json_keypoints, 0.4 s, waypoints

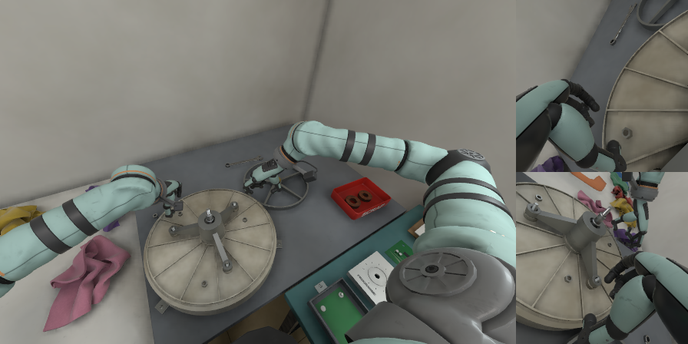R 427 -256 132, 0 0 -100, 42 91 0, 31, tips 13 9 92, 13 70 94, 5 36 63. L 534 -34 89, 0 1 -100, -86 50 0, 30, tips 13 -10 92, 13 -69 93, 5 -37 62. Base. Head -30 38. Camera 116 -45 561, 62 -39 -68, -49 -87 4
{"right": {"points": [427.7, -256.2, 252.3, 416.4, -279.2, 132.3, 438.2, -232.8, 132.3], "thumb": [12.8, 9.3, 92.4], "index": [12.8, 70.1, 94.2], "middle": [5.0, 36.3, 62.7]}, "left": {"points": [534.5, -35.0, 208.5, 513.0, -22.0, 88.6, 555.8, -46.9, 88.4], "thumb": [13.3, -10.5, 91.9], "index": [13.0, -68.6, 92.7], "middle": [5.2, -36.6, 62.2]}, "base": [0.0, 0.0, 0.000], "head": [-0.517, 0.666]}

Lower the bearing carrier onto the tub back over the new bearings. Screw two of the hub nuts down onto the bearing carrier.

{"right": {"points": [423.5, -201.0, 206.7, 422.9, -220.1, 86.7, 424.2, -182.1, 86.7], "thumb": [13.8, 17.4, 90.9], "index": [13.8, 59.3, 91.6], "middle": [4.9, 36.0, 62.7]}, "left": {"points": [534.0, -34.2, 202.8, 517.7, -24.2, 82.8, 550.5, -43.2, 82.7], "thumb": [13.8, -17.8, 90.4], "index": [14.0, -57.7, 91.5], "middle": [4.8, -37.0, 62.0]}, "base": [0.0, 0.1, 0.000], "head": [-0.519, 0.665]}
